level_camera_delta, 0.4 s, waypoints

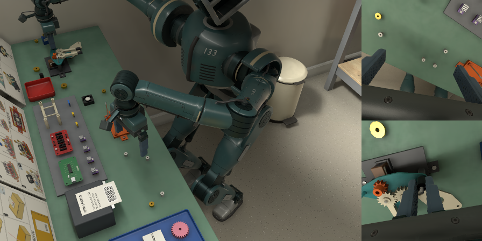R -520 946 1345, 0 100 0, -41 0 91, 14. L -130 848 737, 0 100 0, -66 0 75, 110. Base. Camera 1839, 1 72 69, 100 -2 0

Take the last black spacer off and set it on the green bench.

R500478500500500500495
